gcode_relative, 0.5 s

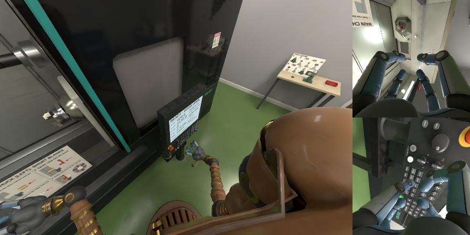R 559 -360 281, 88 34 -34, 46 -35 82, 14, tips 0 0 178, 34 0 132, 0 34 132, -34 0 132. L 382 628 704, 4 100 1, -71 4 -70, 51, tips 0 36 179, 35 0 179, 0 -36 179, -35 0 179. Base. Head -24 48. Camera 104 -32 1331, 61 -27 -74, -41 -91 0

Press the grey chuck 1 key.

T1 G91 G1 X55.6 Y23.2 Z4.1 A0.0 B0.0 C0.0 S14.6
T2 G91 G1 X0.5 Y0.0 Z-0.2
